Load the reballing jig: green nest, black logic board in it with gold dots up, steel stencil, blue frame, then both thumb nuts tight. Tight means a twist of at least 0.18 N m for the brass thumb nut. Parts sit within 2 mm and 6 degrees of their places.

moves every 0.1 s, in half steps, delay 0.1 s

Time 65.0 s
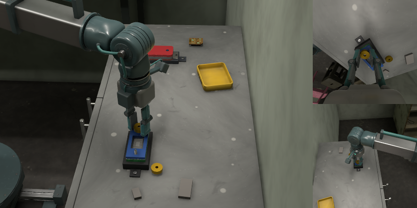C540 R484677442500600500574500433025e462619454

R500500500500660500500
R500500500500660500500
R500500500500658500500
R500500500500658500500
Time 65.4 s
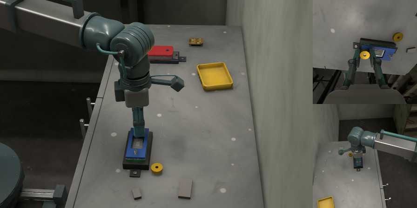C540 R484677442500600500510500400025e462620454

R500500500500658500500
R500500500500658500500
R500500500500658500500
R500500500500658500500
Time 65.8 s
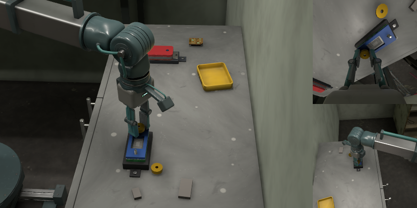C540 R484677442500600500426500433025e462620454

R500500500500660500500
R500500500500660500500
R500500500500660500500
R500500500500658500500
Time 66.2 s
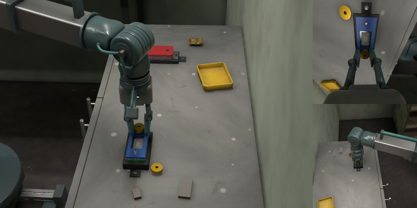C540 R484677442500600500401500511025e462620454

R500500500500658500500
R500500500502658500500
R500498500500658500500
R500498500500658500500
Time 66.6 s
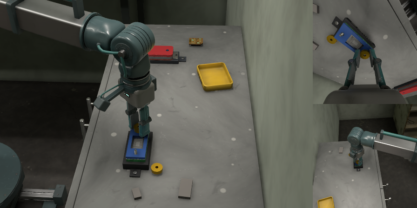C540 R484677442500600500441500581025e462620454

R500498500500652500510
R500498500500612500508
R500498500500568500500
hold
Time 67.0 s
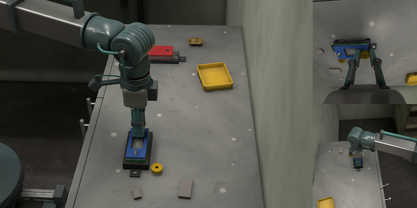C540 R484677442500600500515500599028e462619454

hold
hold
hold
hold
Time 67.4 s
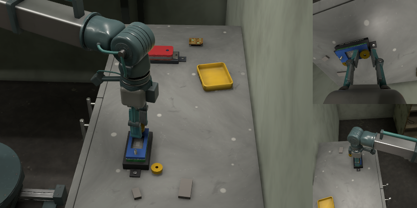C540 R484677442500600500528500596033e462619454

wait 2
R500500500500454500500
R500500500500408500500
R500500500500368500500
R500500500500350500500
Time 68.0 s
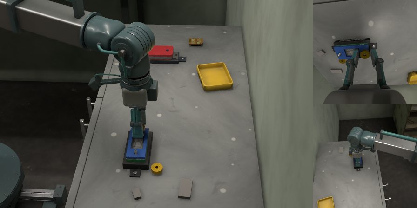C540 R484677442500600500503500600033e462619454

R500500500500344500500
R500500500500342500500
R500500500500342500500
R500500500500342500500
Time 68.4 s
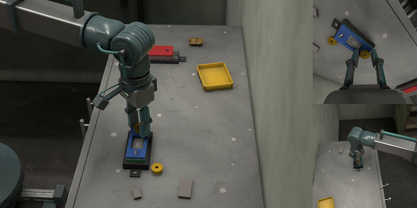C540 R484677442500600500429500571033e462619454

R500500500500342500500
R500500500500342500500
R500500500500342500500
R500500500500342500500
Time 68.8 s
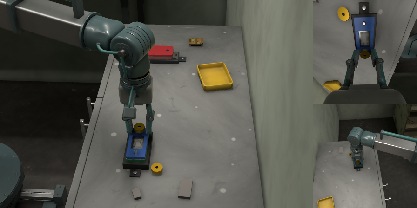C540 R484677442500600500400500495033e462619454

R500500500500342500500
R500500500500342500500
R500500500500342500500
R500500500500342500500
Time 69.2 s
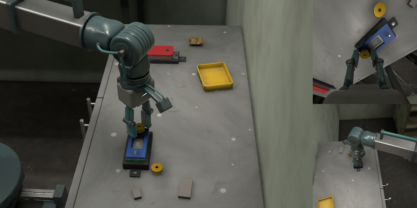C540 R484677442500600500429500430033e462619454

R500500500500342500500
R500500500500342500500
R500500500500342500500
R500500500500342500500
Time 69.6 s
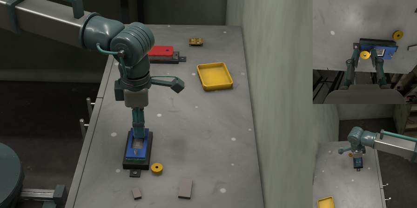C540 R484677442500600500514500401033e462619454

R500500500500342500500
R500500500500342500500
R500500500500342500500
R500500500500342500500
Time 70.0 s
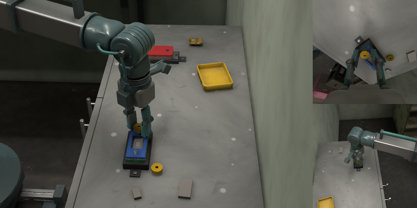C540 R484677442500600501583500444033e462619453

R500500500500342498500
R500500500500342498500
R500500500500342498500
R500500500500350500483
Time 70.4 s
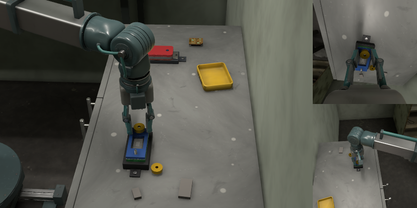C540 R484677442500600500597500523033e462619454

R500500500500386500500
R500500500500438500500
R500500500500514500500
R500500500500578500500
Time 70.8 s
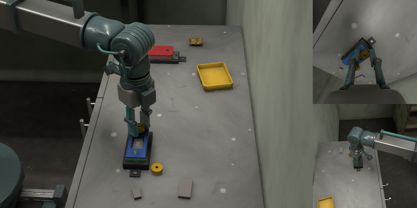C540 R484677442500600500570500572026e462619454

R500500500500624500500
R500500500500646500500
R500500500500654500500
R500500500500658500500
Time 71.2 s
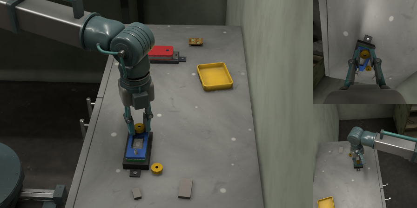C540 R484677442500600500598500519025e462619454

R500500500500658500500
R500500500500658500500
R500500500500658500500
R500500500500658500500
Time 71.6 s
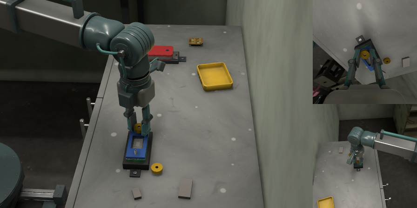C540 R484677442500600500580500441025e462619454

R500500500500658500500
R500500500500658500500
R500500500500660500500
R500500500500660500500
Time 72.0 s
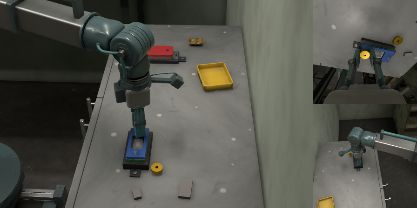C540 R484677442500600500510500401025e462620454

R500500500500660500500
R500500500500658500500
R500500500502658500500
R500500500502658500500
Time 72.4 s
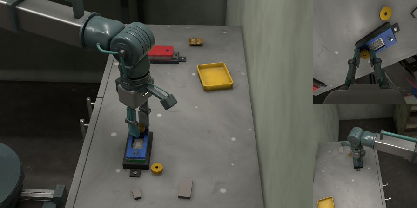C540 R484677442500600500433500426025e462620454

R500500500502658500500
R500500500500658500500
R500500500500658500500
R500498500500660500500
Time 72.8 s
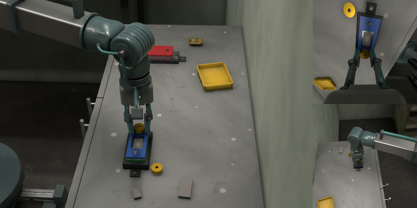C540 R484677442500600500400500500025e462620454

R500498500500660500500
R500498500500660500500
R500498500500658500500
R500498500500658500500
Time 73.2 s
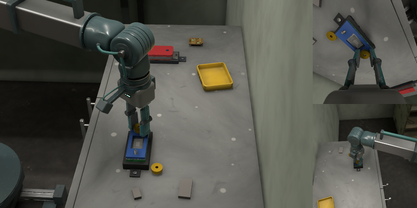C540 R484677442500600500433500574025e462620454

R500498500500658500500
R500498500500652500510
R500498500500612500508
R500498500500568500500
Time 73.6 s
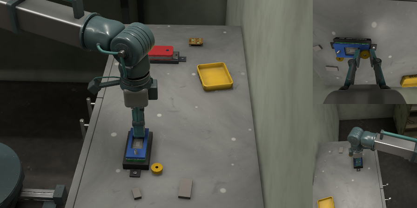C540 R484677442500600500508500600025e462620454

hold
hold
hold
hold
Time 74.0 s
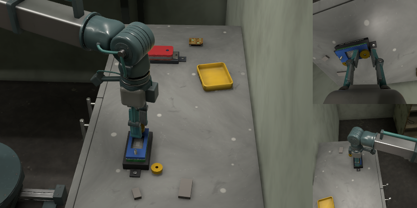C540 R484677442500600500528500596033e462619454

hold
R500500500500452500500
R500500500500406500500
R500500500500368500500
R500500500500352500500
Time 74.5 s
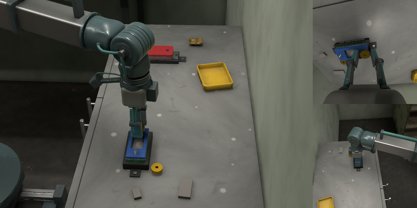C540 R484677442500600500511500599033e462619454

R500500500500346500500
R500500500500342500500
R500500500500342500500
R500500500500342500500
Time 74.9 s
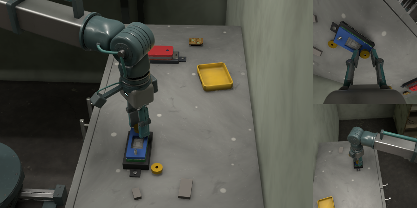C540 R484677442500600500437500578033e462619454

R500500500500342500500
R500500500500342500500
R500500500500342500500
R500500500500342500500
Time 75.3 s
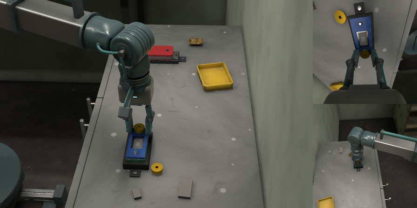C540 R484677442500600500400500506033e462619454

R500500500500342500500
R500500500500342500500
R500500500500342500500
R500500500500342500500
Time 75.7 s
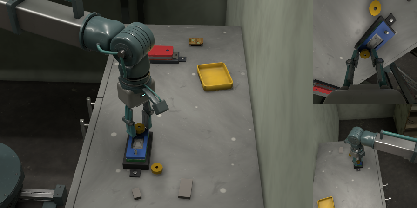C540 R484677442500600500429500430033e462619454

R500500500500342500500
R500500500500342500500
R500500500500342500500
R500500500500342500500
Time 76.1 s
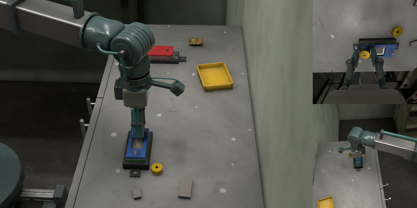C540 R484677442500600501504501400033e462619454

R500500500500342500500
R500500500500342498500
R500500500500342498500
R500500500500342498500
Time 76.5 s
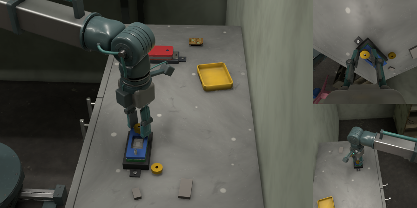C540 R484677442500600500576501435033e462619454

R500500500500342500500
R500500500500342500500
R500500500500342500500
R500500500500348500483
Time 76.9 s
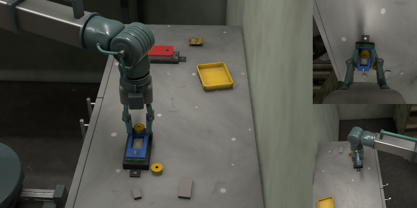C540 R484677442500600500599500513033e462619454

R500500500500386500500
R500500500500436500500
R500500500500512500500
R500500500500576500500
